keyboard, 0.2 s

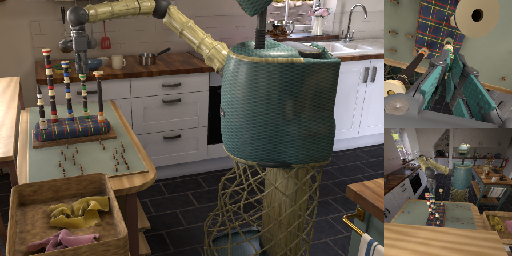R -485 433 1813, 0 100 0, -33 0 94, 7. Base. Camera 741, 0 36 93, 100 -1 0

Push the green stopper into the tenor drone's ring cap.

> r2 x7
